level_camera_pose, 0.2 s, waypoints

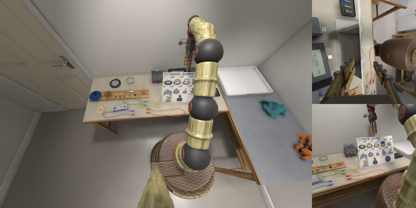R 260 614 651, 2 87 -50, 2 -50 -87, 57. Base. Camera 926, 0 89 45, 100 0 0
R565653413502587450502450413057 B500500500

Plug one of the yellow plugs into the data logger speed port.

R565654413502587450503450413057
